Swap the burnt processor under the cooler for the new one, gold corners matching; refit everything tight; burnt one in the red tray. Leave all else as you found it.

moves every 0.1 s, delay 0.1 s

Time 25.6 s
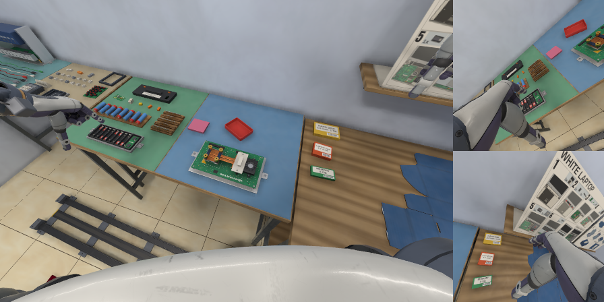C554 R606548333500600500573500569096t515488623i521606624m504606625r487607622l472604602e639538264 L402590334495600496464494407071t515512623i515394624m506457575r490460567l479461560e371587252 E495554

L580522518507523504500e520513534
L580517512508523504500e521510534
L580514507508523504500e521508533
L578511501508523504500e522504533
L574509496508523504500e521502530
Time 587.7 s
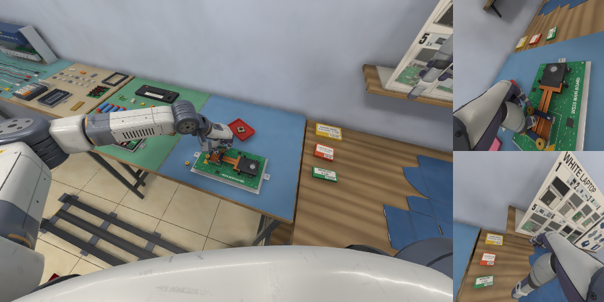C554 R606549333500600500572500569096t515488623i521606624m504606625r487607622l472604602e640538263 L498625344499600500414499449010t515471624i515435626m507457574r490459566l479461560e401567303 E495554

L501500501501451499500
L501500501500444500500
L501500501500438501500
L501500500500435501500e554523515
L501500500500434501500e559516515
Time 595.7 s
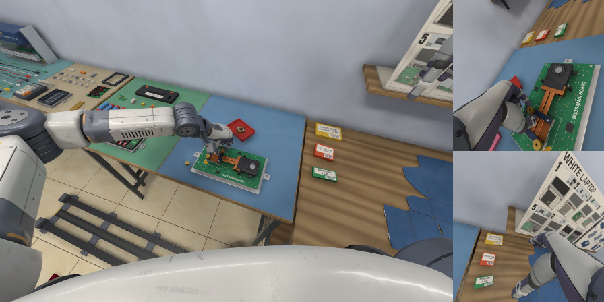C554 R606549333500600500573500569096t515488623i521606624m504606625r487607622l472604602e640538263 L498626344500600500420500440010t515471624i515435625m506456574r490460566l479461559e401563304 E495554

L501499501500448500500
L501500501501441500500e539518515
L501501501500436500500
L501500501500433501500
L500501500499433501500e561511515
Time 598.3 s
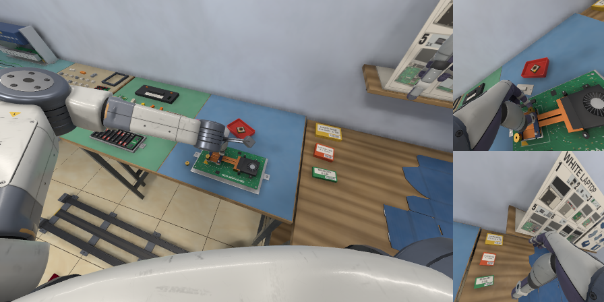C554 R606549333500600500572500569096t515488623i521606624m504606625r487607622l472604602e640538263 L498626345499600500475500403002t516466624i516441625m506456565r490459557l479460553e415547312 E495554

L500500499499547500500
L500500499500538499500
L500500500500528499500t501492498m500500499r500499499l500499499
L500500500499521499500
L500500501499519500500
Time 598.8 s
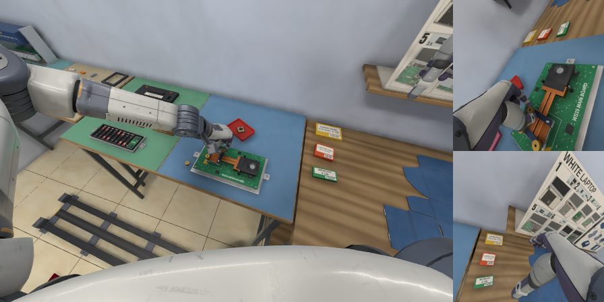C554 R606549333500600500572500569096t515488623i521606624m504606625r487607622l472604602e639538263 L498626344500600501416500446003t515465624i516440626m506455563r490458556l478458551e410534309 E495554

L500500501500518500500e492517500
L500500500500519500500e480538498
L499500500500523500500e479552497
Re500500500 L500500500499531501500e487562497
L500500500500538501500e498564498
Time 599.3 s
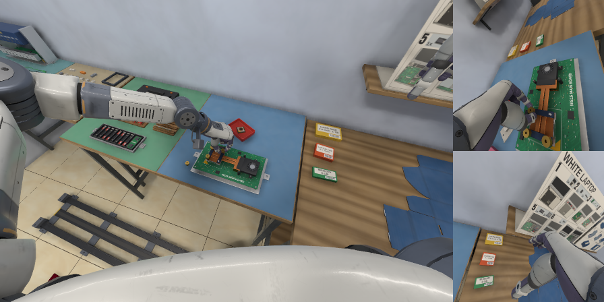C554 R606549333500600500572500569096t515488623i521606624m504606625r487607622l472604602e640538263 L498626345500600501403500477003t516466624i516441625m506455562r490457556l478458551e407543309 E495554

L499501500500544500500e514557502
L499501500500553500500
L499501500500561500500
L499500499500566501500
L499500499500567501500e563494517
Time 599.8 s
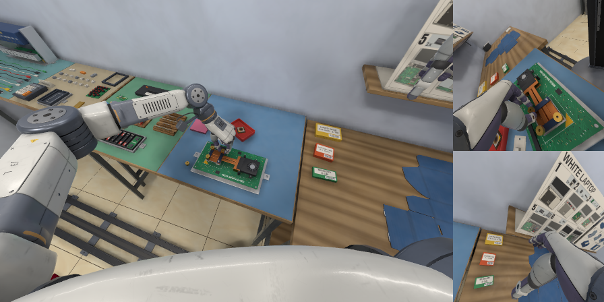C554 R606549333500600500573500569096t515488623i521606624m504606625r487607622l472604602e640538263 L499626345500600501416500554003t516466624i516441626m506455562r490457556l478458551e417566311 E495554

L499500500500567501500e565485514
L499500500500567501500
L499500500500566501500t497491497
L498500500500565502500
L495500501501566502500
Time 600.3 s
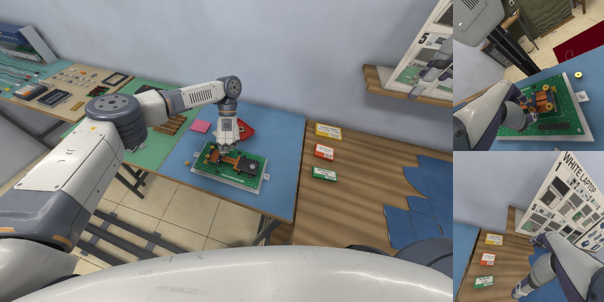C554 R605549333500600500572500569096t515488623i521606624m504606625r487607622l472604602e639538263 L499625344501600500512500599004t519466624i516440626m506455562r490457556l478458551e446563317 E495554

L493500502501558501500t499495499i501508498e514494500
L491500504501536501500t503503501i500499500e502498500
L494501505t505506501i499496500
Lt506507501i500495500
L498501502501500501500t505504500i499495500
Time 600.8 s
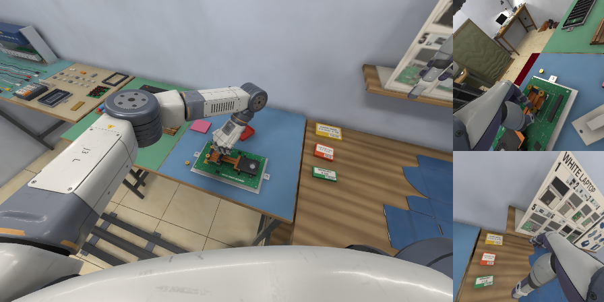C554 R606549333500600500572500569096t515488623i521606624m504606625r487607622l472604602e639538264 L499625344501600500577500564002t513466624i516441626m507455562r490457556l478458551e454561318 E495554

Li499496500m500500501r500500501l500501501
Lt499501500m500500502r500501502
Lt498500500i500499500l500500503
Lt497500500m500502505r500502506l501501504
Lm500501508r500500504
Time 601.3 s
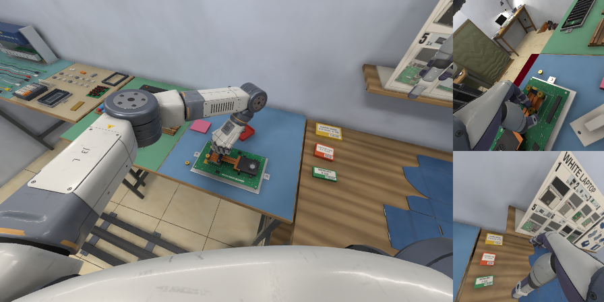C554 R606549333500600500572500569096t515488623i521606624m504606625r487607622l472604602e640538263 L498625344500600500578500563011t518471624i515435625m507455564r490458557l478459552e454561317 E495554

Lm500501507r500501503l501503504
Lm500500505r500500502l501502503
Lr500500502l501501503
Lt499502500i500499500m500500502r500500502
L500498500r500500502
L500494500r500500502l500500501
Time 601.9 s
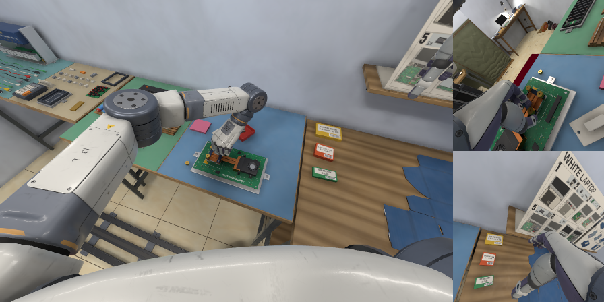C554 R606549333500600500572500569096t515488623i521606624m504606625r487607622l472604602e640538263 L498625344500600500577500563011t515472624i515434625m507457573r490459564l479461559e454561317 E495554

L500488500500495500500
L501485500500489500500e499489501
L501487500500475499500e497493502
L500492500500461500500
L499497500500450500500
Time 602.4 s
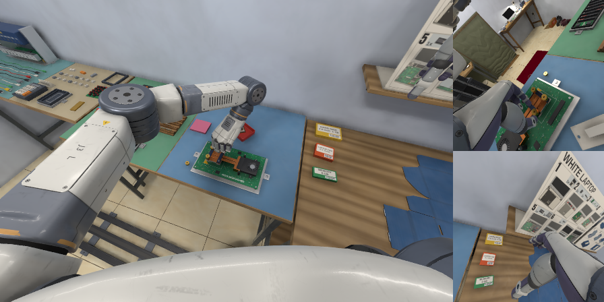C554 R606549333500600500572500569096t515488623i521606624m504606625r487607622l472604602e639538263 L498620344500600501567500574013t515473624i515433625m507457574r490459566l479461560e453558317 E495554

L499499500500446499500e473512501
L500499501500443499500
L500499500500443499500e455507497
L500500499500443500500
L500500499500443499500
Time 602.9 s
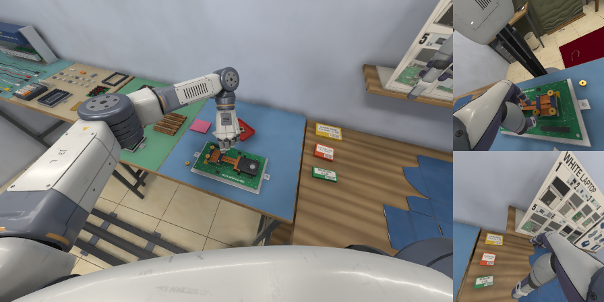C554 R606549333500600500572500569096t515488623i521606624m504606625r487607622l472604602e640538263 L498619344500600501482499598013t515473624i515433625m507457574r490459566l479461560e438563317 E495554

L500500499500443499500e445506487
L500499500500443499500
L501499499502445498500
L501500499504447498500e453491481
L501500498509455498500
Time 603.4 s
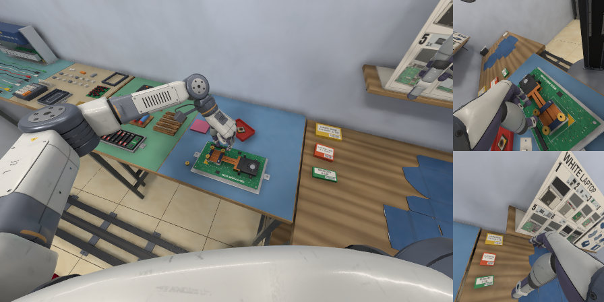C554 R606549333500600500572500569096t515488623i521606624m504606625r487607622l472604602e640538263 L499619344499600500413499550013t515473624i515433625m507457574r490459566l479461560e413565310 E495554

L501501497514465499500
L501501495517474500500
L501501495519478501500
L502502496520480503500
L503503497522481505500
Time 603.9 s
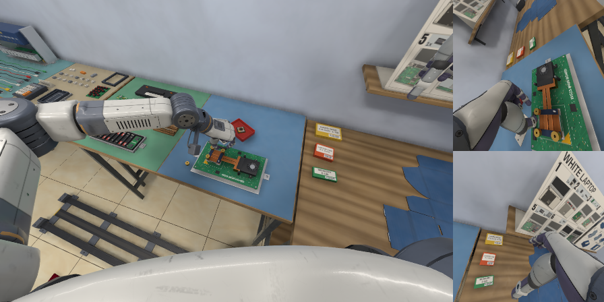C554 R606549333500600500572500569096t515488623i521606624m504606625r487607622l472604602e640538263 L498620344495597522401498484013t515473624i515433625m507457574r490459566l479461560e401557305 E495554

L503502498523481507500
L503502498525480509500e525521511
L504504499529476514500e548518520
L506506499532473519500
L507507499529475519500
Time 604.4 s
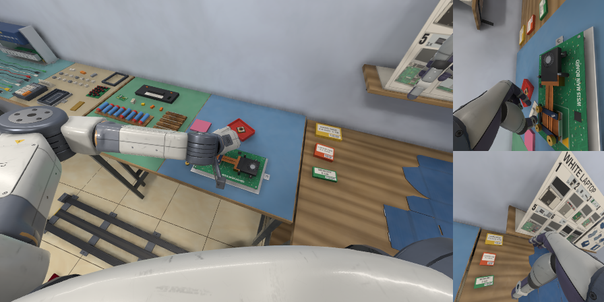C554 R606549333500600500572500569096t515488623i521606624m504606625r487607622l472604602e640538263 L499621344469580552413499451013t515473624i515433625m507457574r490459566l479461560e411564309 E495554

L505510499522479517500
L502512500513487512500
L500514500506494506500
L499512500
L499508500500499501500
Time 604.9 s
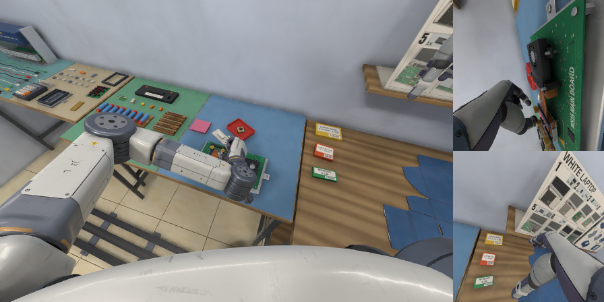C554 R605549333500600500572500569096t515488623i521606624m504606625r487607622l472604602e639538263 L499624344438550560431501428013t515473624i515433625m507457574r490459566l479461560e435574314 E495554

L500504500
hold
hold
hold
Lt500495500i500505500
hold
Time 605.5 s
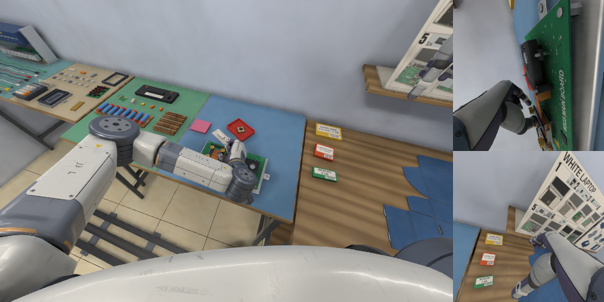C554 R606549333500600500572500569096t515488623i521606624m504606625r487607622l472604602e640538263 L499626344437550559432500427013t515473624i515433625m507457574r490459566l479461560e436575314 E495554

Lt500495500i500506500
Lt500496500i501506500
Lt500496500i501506500
Lt500500499i500502500
Lt502481493i504521491m500500499r500500499l500499499
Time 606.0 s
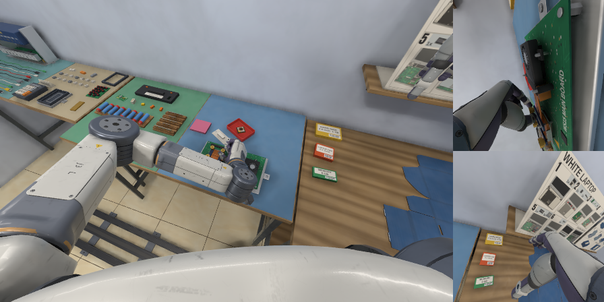C554 R606549333500600500572500569096t515488623i521606624m504606625r487607622l472604602e639538263 L499626344437550559432500427003t515467625i516440626m507457574r490459566l479461560e436575314 E495554

Lt505462480i508538477m500500497r500500497l501500497
Lt508451468i511547463l501500497
Li509546464m500500497r500500497l501500497
Li511546464m500500497r500500497l501500497
Lt508454469m500500497
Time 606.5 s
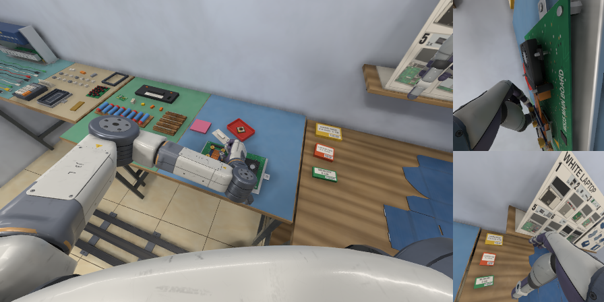C554 R606549333500600500572500569096t515488623i521606624m504606625r487607622l472604602e640538263 L499627344437550559432500427000t515464623i516441625m507457571r490459562l479461556e436575314 E495554

Lt508455470i512549463m500500497r500500497l500500498
hold
L501499500500504500500m500500497r500499497l500499498e497495501
L501499500500510500500e489491501
L500499499500514500500m500500497
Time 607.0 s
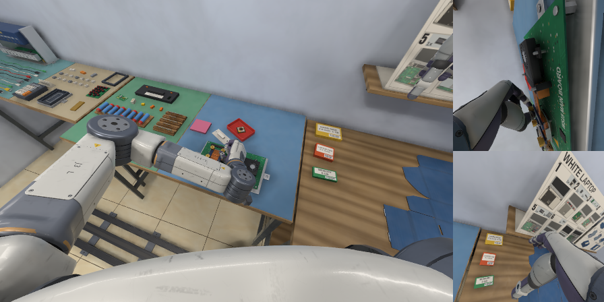C554 R606549333500600500572500569096t515488623i521606624m504606625r487607622l472604602e640538263 L499627344439550561429500429000t515462623i516440625m507456566r490459558l479460553e435575314 E495554

L500499499500516499500t508456471m500499498r499499499l500499499
L500500500500517499500e473495496
L500499500500517500500e471497494
L500499500500517500500m500499499r500499499l500499499
L501499500500517500500
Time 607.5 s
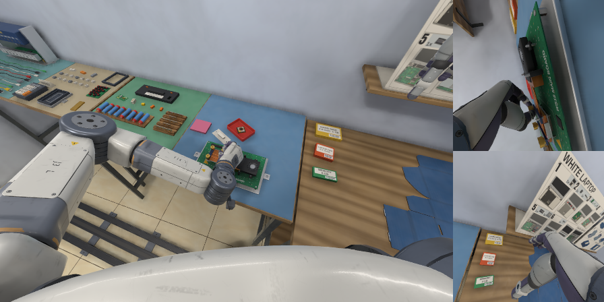C554 R606549333500600500572500569096t515488623i521606624m504606625r487607622l472604602e640538263 L498627344456550575414500450000t516461622i515439625m507455563r490458557l478459551e424571313 E495554

L501500500500518500500t506458472i513551462
L501500500500518500500
L501499500500515499500
hold
Lt506460473i513552461
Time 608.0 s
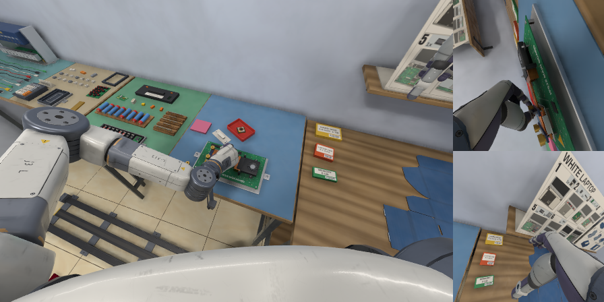C554 R606549333500600500572500569096t515488623i521606624m504606625r487607622l472604602e640538263 L498627344476550583404500473000t517460622i515438625m507455563r490457556l478458551e413566310 E495554

hold
hold
L503500500500508500500e496492499
L502500500501514500500t505460475i513553461
L502499500500518500500
L502499500500517500500
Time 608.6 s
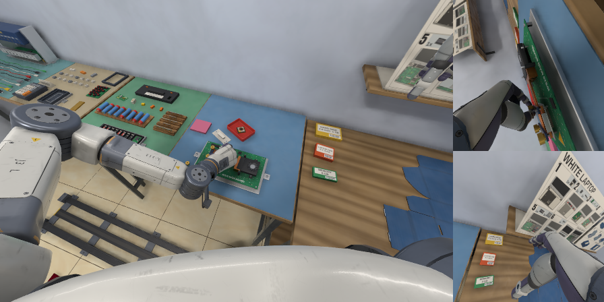C554 R606549333500600500572500569096t515488623i521606624m504606625r487607622l472604602e640538263 L498627344483550585402500481000t517460622i515438625m507455563r490457556l478458551e409563309 E495554

L503500500500512500500
L504500499
Lt503462475i513554459
hold
hold
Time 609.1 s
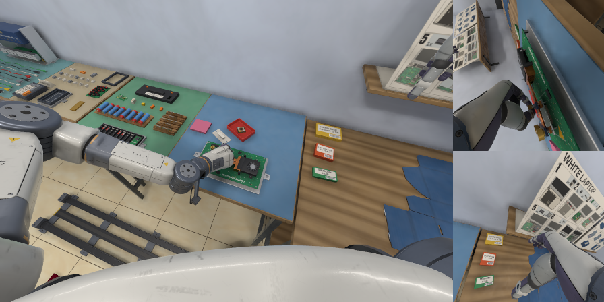C554 R606549333500600500572500569096t515488623i521606624m504606625r487607622l472604602e640538263 L498626344496550587400500495000t518459621i515437625m507455563r490457556l478458551e404560306 E495554

L504500499500508499500
L503500499500515499500t502463477
L503500499500519500500e484491491
L503500500500518500500
L501499507501511500500t506461472i510545468
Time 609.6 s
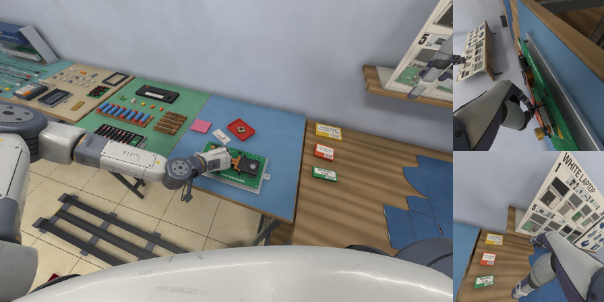C554 R606548333500600500572500569096t515488623i521606624m504606625r487607622l472604602e640538264 L498627342511550586401500513000t517458621i517444623m507455563r490457556l478458551e399558304 E495554

hold
hold
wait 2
Lt505464476i509541472m500501501r500500501l500500501
Lt501481491i504524489m500502504r500501502l500500503
Lt498506501i499499500m499500506r500502505l501502506
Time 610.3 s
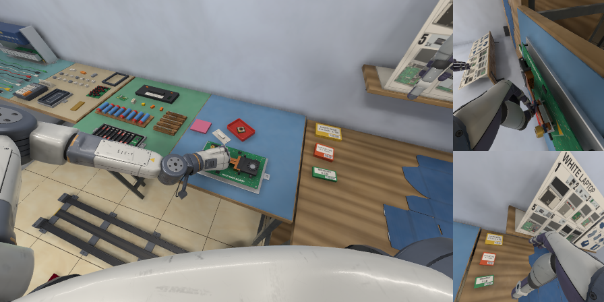C554 R606549333500600500572500569096t515488623i521606624m504606625r487607622l472604602e640538264 L498627342517550585402500520000t517458621i517444623m507455563r490457556l478458551e396558302 E495554

Lt498514503i498488502m499501506r500502508l501502507
Lt497515503i498486502
Lt497513502i498487502m500500502r500500504l500501503
Lt499505500i499496500m500500502r500500502
Lt500499500i500501500m500500502
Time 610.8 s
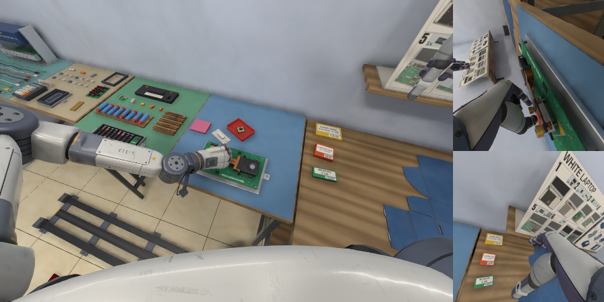C554 R606549333500600500572500569096t515488623i521606624m504606625r487607622l472604602e639538263 L498627343517550585402500519014t515474625i515432626m506457570r490460565l479461559e396558302 E495554

L500497499m500500502
L500494500i500502500m500500502
L499489500498499500500m500500502
L496484499496496501500m500500502
Re500500500 L490482498490488501500e506464505
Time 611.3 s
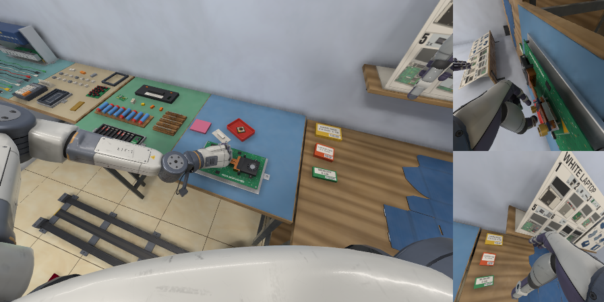C554 R606549333500600500572500569096t515488623i521606624m504606625r487607622l472604602e640538263 L498624343517550585402500519013t515473625i515433626m506457573r490460566l478461560e396556302 E495554

L481485498481479501500
L472490498472470500500
L465495498467464497500
L460500497465461492500e495468490
L458505498465459487500e480489483
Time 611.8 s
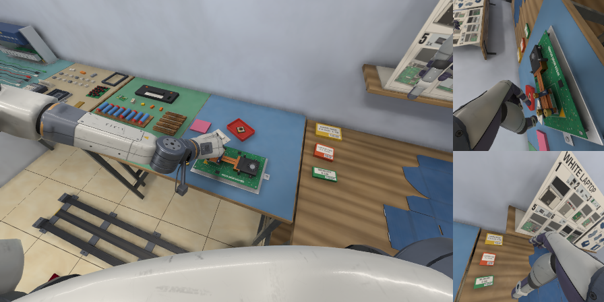C554 R605549333500600500572500569096t515488623i521606624m504606625r487607622l472604602e639538263 L486619342489577563402501481013t515473625i515433626m506457574r490460566l478461560e398537303 E495554

L457511499467460483500e468507477
L458518498471462480500e465519474
L464518498478469481500
L474514498486478485500
L486508498493487491500
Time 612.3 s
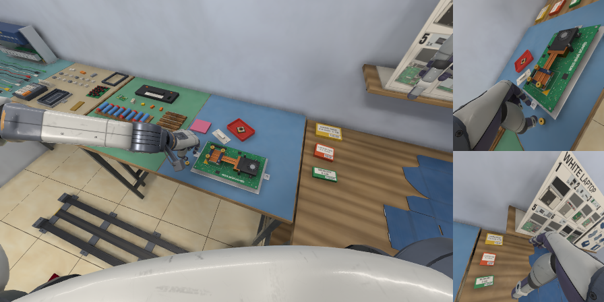C554 R606549333500600500572500569096t515488623i521606624m504606625r487607622l472604602e640538263 L467626338493599507433501425013t515473625i515433626m506457574r490460566l478461560e385538292 E495554

L495504499
L499501500499499500500
hold
L500500500
hold
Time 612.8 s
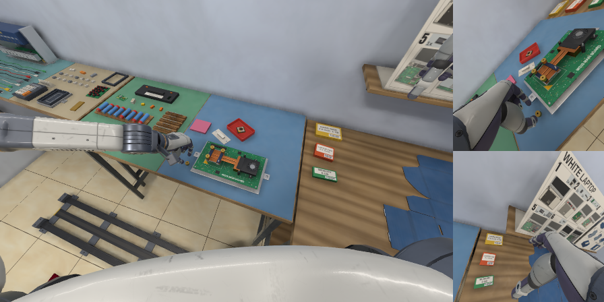C554 R606549333500600500573500569096t515488623i521606624m504606625r487607622l472604602e639538263 L463628338500600500442500418013t515473625i515433626m506457574r490460566l478461560e381541288 E495554

L500503499
L500506499
L500511500
L500514500
L500516500
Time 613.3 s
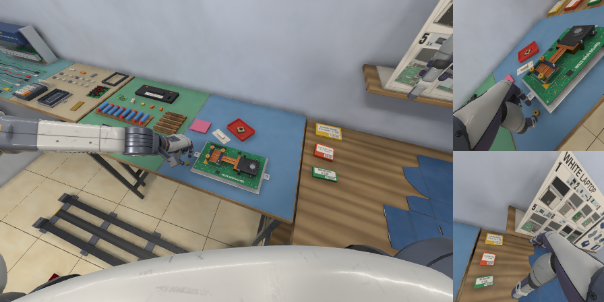C554 R606549333500600500572500569096t515488623i521606624m504606625r487607622l472604602e639538263 L463630337500600500442500418013t515473625i515433626m506457574r490460566l478461560e381543289 E495554

L499515499
L500511499500501500500
L500507500
hold
hold
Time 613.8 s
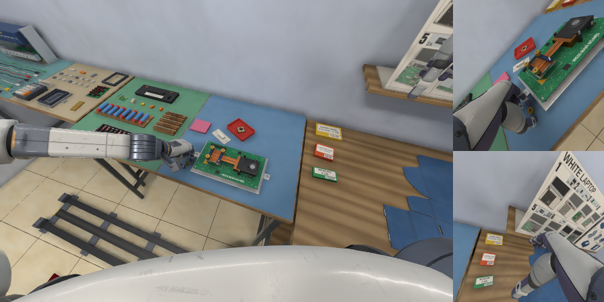C554 R606549333500600500572500569096t515488623i521606624m504606625r487607622l472604602e640538263 L463637337500600500442500419013t515473625i515433626m506457574r490460566l478461560e382548289 E495554

L500501500
Lt500494500i500506500
hold
Li501507500
Lt500495500i501507500
Lt500495500i501507500
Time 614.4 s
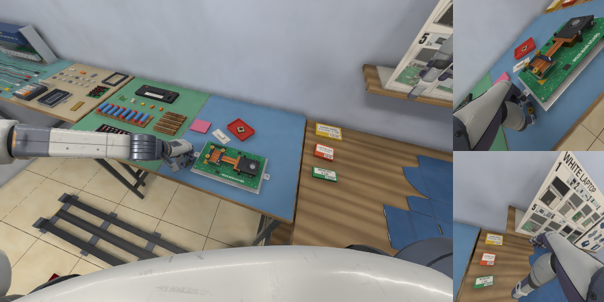C554 R606549333500600500572500569096t515488623i521606624m504606625r487607622l472604602e639538263 L463636338500600501442500419005t515468625i515439626m506457574r490460566l478461560e382548289 E495554

Lt500499500i500504499
Lt500495498i501508497m500500499r500500499l501500499
Lt501490496i502512495m500500497r500500497l501500497
Lt501487495i502513495
Lt502487496i502511496m500500497r500500497l501500497
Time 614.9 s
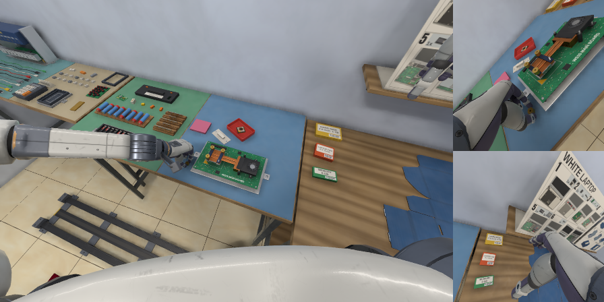C554 R606549333500600500572500569096t515488623i521606624m504606625r487607622l472604602e639538263 L463637337500600500442500419002t515467624i516442625m506457572r490460564l479461558e382548289 E495554

L500499500m500500497r500500497l501499497
L500497500t502488497m500500497r500500497
L500492500m500500497r500500497l500500498
L500486500m500500497r500499497l500500498e500487499
L500484500
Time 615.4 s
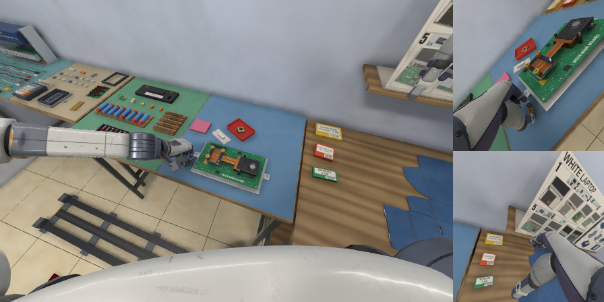C554 R606549333500600500572500569096t515488623i521606624m504606625r487607622l472604602e640538263 L463635337500600500442500419002t515466624i516442625m506456568r490460559l479460554e382547289 E495554

L500487500t501488496m500500497r500499498l500499498
L500493500
hold
Lm500499498r499499499l500499499
hold
hold
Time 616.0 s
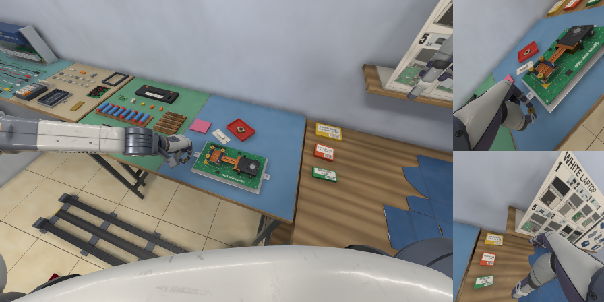C554 R606549333500600500572500569096t515488623i521606624m504606625r487607622l472604602e640538263 L463630337500600500442500419002t515466624i516442626m507456564r490458557l478459551e382543289 E495554

L504497500500492500500r500498499
L509492499500483500500
L518486498500468500500e516511518
L526480497500455500500e533508533
L531478497500446500500e552507545
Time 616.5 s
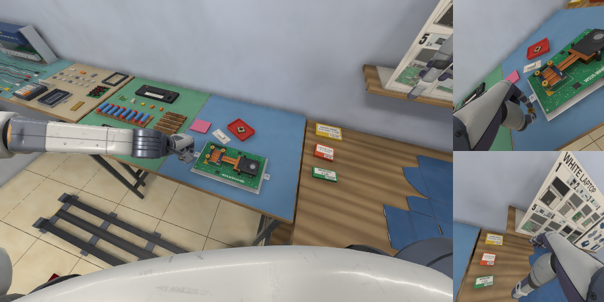C554 R606549333500600500572500569096t515488623i521606624m504606625r487607622l472604602e640538263 L468627337500600500468500405003t515466624i516442626m507455563r490457556l478459551e384545291 E495554

L533479497500442500500e566507548
L533485497500441500500e574512545
L533492496500441500500e579510538
L533497496499442501500e579505529
Re500501500 L532501496499443501500e578493521
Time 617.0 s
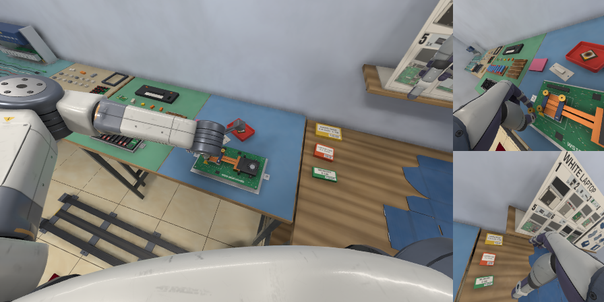C554 R606549333500600500573500569096t515488623i521606624m504606625r487607622l472604602e640538263 L483619335501600500561499421002t515466624i516441626m507455563r490457556l478459551e414550312 E495554

Re500501500 L528505497499451501500e565491512
L522508498500461501500e551490506
Re500500500 L513509499500476500500e529496502
L505507499500488500500
hold
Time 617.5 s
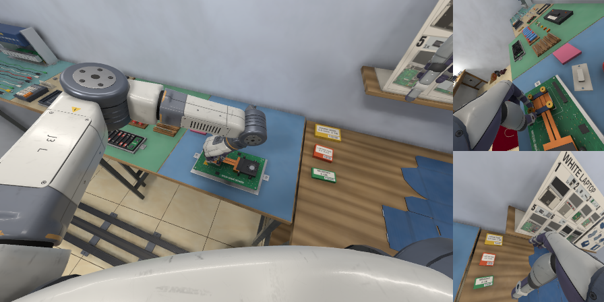C554 R606550333500600500573500569096t515488623i521606624m504606625r487607622l472604602e639538263 L494623334500600500597500475002t515466624i516441626m507455563r490457556l478459551e442548318 E495554

L500500501
hold
hold
hold
L500501499
L500502499501501499500t503488496
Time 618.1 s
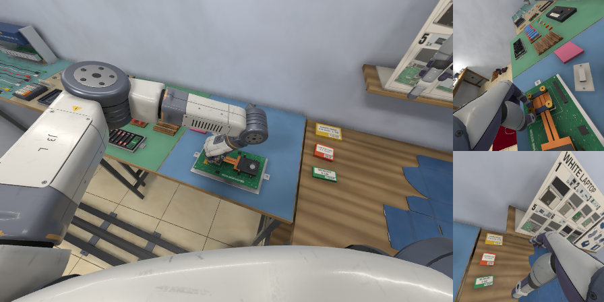C554 R606549333500600500572500569096t515488623i521606624m504606625r487607622l472604602e639538263 L494623334500600500597500477002t515466624i516441626m507455563r490457556l478459551e443548318 E495554

hold
hold
hold
L501502500
L501503500t500489496
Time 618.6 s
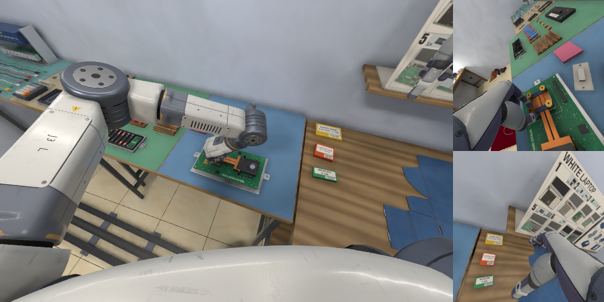C554 R606549333500600500572500569096t515488623i521606624m504606625r487607622l472604602e640538263 L494623334501600501597499476002t517466624i516441626m507455563r490457556l478459551e443548318 E495554

L500504500
L500504500
hold
hold
L500500500
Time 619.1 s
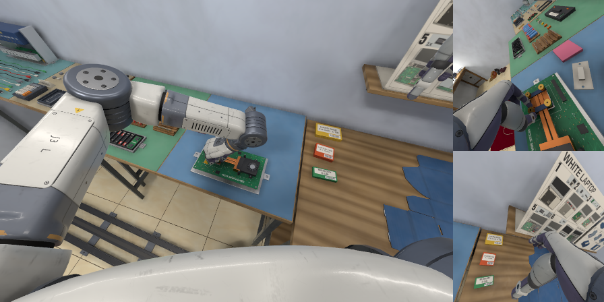C554 R606549333500600500572500569096t515488623i521606624m504606625r487607622l472604602e640538263 L494625334501600501597499476002t516466624i516441626m507455563r490457556l478459551e443549318 E495554

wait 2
L500500500500525500500
L500500500500550500500e483479498
L500500500500565500500
L500500500500565500500e460482494
L500500500500565500500
